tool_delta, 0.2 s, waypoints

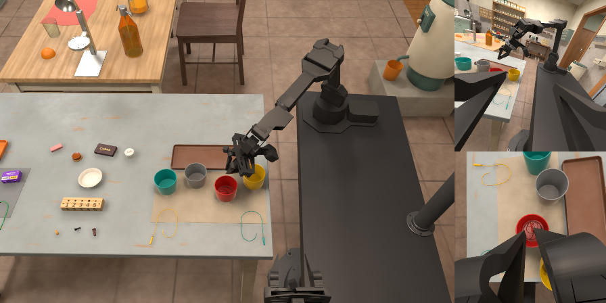R -3 980 670, -45 89 -4, -16 -3 99, 12. L 152 873 331, 0 11 99, 100 -2 0, 66. Camera 1127, -1 79 61, 100 1 0

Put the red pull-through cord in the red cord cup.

R502501485500509500500 L500500500
